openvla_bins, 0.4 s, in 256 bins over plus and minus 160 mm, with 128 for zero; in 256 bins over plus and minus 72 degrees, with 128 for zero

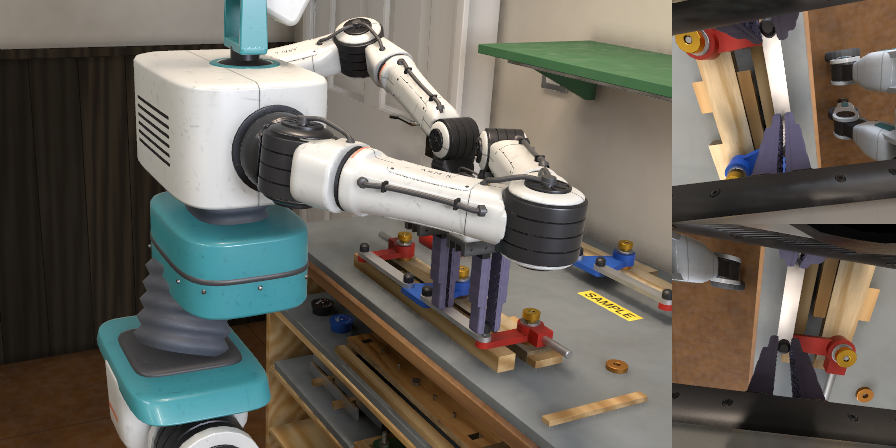R 219 145 1301, -4 95 31, 90 -10 43, 17. L 169 118 1400, -3 95 31, -90 11 -42, 4. Base. Camera 623, 3 -95 -32

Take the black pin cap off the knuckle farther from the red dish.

128 123 126 128 128 128 0 128 128 128 128 128 128 14 128 128 128
